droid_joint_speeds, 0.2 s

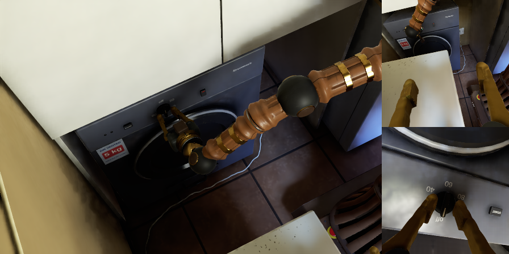R joints 87 7 0 39 96 69 -50, 608 -511 733, 8 -95 -31, 100 9 0, 29. L joints 128 34 26 109 34 -40 56, 434 78 876, -4 -89 -45, -100 0 7, 100. Torso joints 261. Camera 737 114 1851, -14 -44 -89, -90 43 -8

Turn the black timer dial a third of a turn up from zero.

[-0.01, 0.02, 0.01, -0.05, 0.00, -0.01, -0.03, 0.71, 0.00, 0.00, 0.00, 0.00, 0.00, 0.00, 0.00, 0.00, 0.000]
